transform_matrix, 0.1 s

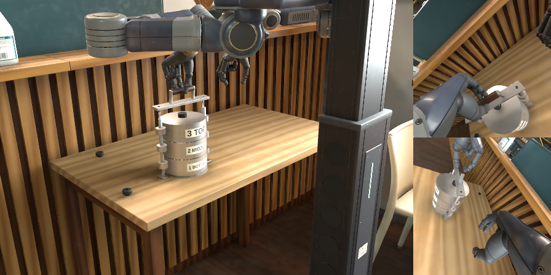R 397 -105 248, 1 0 -100, 66 75 0, 44, tips 15 17 124, 23 76 125, 6 76 125, -10 40 66, -21 39 60. L 380 145 270, 1 0 -100, -100 2 -1, 13, tips 15 -31 124, 23 -58 125, 7 -58 125, -10 -42 56, -22 -42 51. Base. Camera -625 969 579, 69 -64 -34, -68 -73 -2
right matrix: -0.755 0.656 0.005 0.397 0.656 0.755 -0.004 -0.105 -0.006 0.001 -1.000 0.248; gripper: 0.044; thumb: 0.015 0.017 0.124; index: 0.023 0.076 0.125; middle: 0.006 0.076 0.125; ring: -0.010 0.040 0.066; little: -0.021 0.039 0.060
left matrix: -0.023 -1.000 0.011 0.380 -1.000 0.023 -0.004 0.145 0.004 -0.011 -1.000 0.270; gripper: 0.013; thumb: 0.015 -0.031 0.124; index: 0.023 -0.058 0.125; middle: 0.007 -0.058 0.125; ring: -0.010 -0.042 0.056; little: -0.022 -0.042 0.051
base: 0.000 0.000 0.000

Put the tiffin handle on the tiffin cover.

right matrix: -0.755 0.656 0.005 0.397 0.656 0.755 -0.004 -0.105 -0.006 0.000 -1.000 0.248; index: 0.024 0.077 0.125
left matrix: -0.005 -0.999 -0.049 0.383 -1.000 0.006 -0.003 0.145 0.003 0.049 -0.999 0.270; gripper: 0.000; thumb: 0.017 -0.050 0.118; index: 0.022 -0.049 0.122; middle: 0.006 -0.050 0.121; ring: -0.011 -0.043 0.056; little: -0.021 -0.041 0.051
